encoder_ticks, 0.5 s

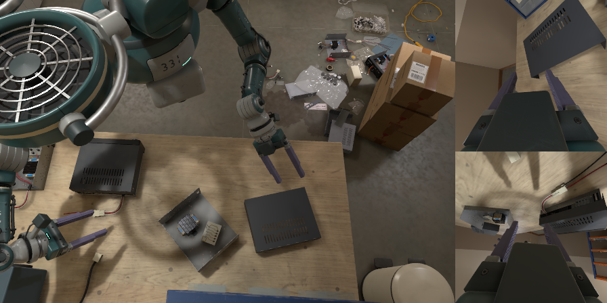R joints -2 66 7 60 -74 104 -117, 221 -387 116, 1 71 -71, -100 2 0, 56. L joints 27 20 -48 101 -6 -67 0, 472 93 108, 80 -4 -60, -50 -60 -62, 62. Torso joints 646. Camera 582 -228 935, -31 27 -91, 67 74 -1
2025,2795,2124,2729,1206,3229,714,56,2351,2280,1498,3196,1980,1286,2047,62,646

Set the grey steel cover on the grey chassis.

2024,2796,2125,2730,1206,3230,715,56,2326,2250,1356,3166,1694,1286,2068,62,646
